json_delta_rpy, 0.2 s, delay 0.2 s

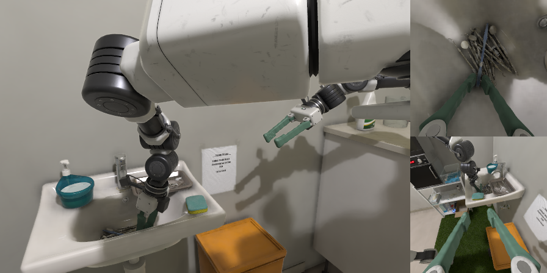R 597 95 986, 0 87 -50, 100 0 0, 45. L 606 532 736, 17 26 -95, 76 -65 -4, 14. Camera -89 581 1236, 90 -33 -28, -35 -94 -2

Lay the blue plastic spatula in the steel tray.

{"left": {"position": {"x": 0.3, "y": 0.3, "z": -0.6}}}
